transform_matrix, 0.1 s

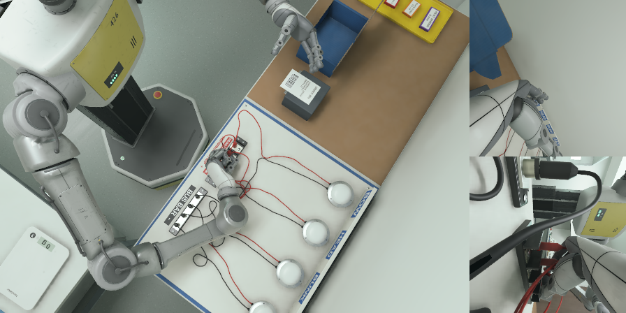R 466 -54 40, 3 86 -50, -97 15 20, 0, tips 17 37 122, 19 58 123, 7 49 68, -12 46 60. L 545 188 329, 30 -95 9, -90 -25 35, 104, tips 9 10 133, 25 -112 135, 6 -113 135, -11 -113 131. Base. Camera 568 -260 1093, -7 19 -98, 90 43 2
right matrix: -0.252 -0.967 0.033 0.466 -0.478 0.154 0.865 -0.054 -0.841 0.203 -0.501 0.040; gripper: 0.000; thumb: 0.017 0.037 0.122; index: 0.019 0.058 0.123; middle: 0.007 0.049 0.068; ring: -0.012 0.046 0.060
left matrix: 0.305 -0.903 0.303 0.545 0.188 -0.254 -0.949 0.188 0.934 0.346 0.093 0.329; gripper: 0.104; thumb: 0.009 0.010 0.133; index: 0.025 -0.112 0.135; middle: 0.006 -0.113 0.135; ring: -0.011 -0.113 0.131
base: 0.000 0.000 0.000

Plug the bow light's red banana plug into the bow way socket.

right matrix: -0.260 -0.965 0.028 0.464 -0.478 0.154 0.865 -0.053 -0.839 0.211 -0.502 0.032; thumb: 0.022 0.076 0.099; index: 0.028 0.023 0.092; middle: 0.007 0.048 0.069
left matrix: 0.305 -0.903 0.303 0.546 0.188 -0.254 -0.949 0.188 0.933 0.347 0.092 0.329
